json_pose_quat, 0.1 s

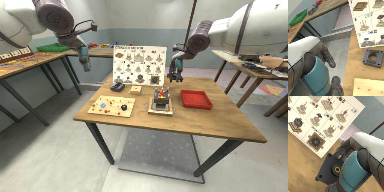R 837 -147 149, 1 0 -100, 99 15 1, 78, tips 21 9 153, 34 107 155, 9 107 154. L 724 330 219, 0 0 -100, -88 -48 1, 13, tips 24 -34 133, 26 -82 136, 9 -54 92. Base. Head 4 38. Camera 265 6 418, 79 6 -61, 7 -100 0
{"right": {"position": [0.837, -0.147, 0.149], "rotation": [0.005, 0.652, 0.758, 0.003], "gripper": 0.078, "thumb": [0.021, 0.009, 0.153], "index": [0.034, 0.107, 0.155], "middle": [0.009, 0.107, 0.154]}, "left": {"position": [0.724, 0.330, 0.219], "rotation": [0.002, 0.861, -0.508, -0.001], "gripper": 0.013, "thumb": [0.024, -0.034, 0.133], "index": [0.026, -0.082, 0.136], "middle": [0.009, -0.054, 0.092]}, "base": [0.000, 0.000, 0.000], "head": [0.075, 0.661]}

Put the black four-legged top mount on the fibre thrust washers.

{"right": {"position": [0.790, -0.119, 0.168], "rotation": [0.002, 0.681, 0.732, 0.000], "gripper": 0.063, "thumb": [0.022, 0.018, 0.153], "index": [0.034, 0.103, 0.155], "middle": [0.009, 0.101, 0.154]}, "left": {"position": [0.724, 0.331, 0.220]}}
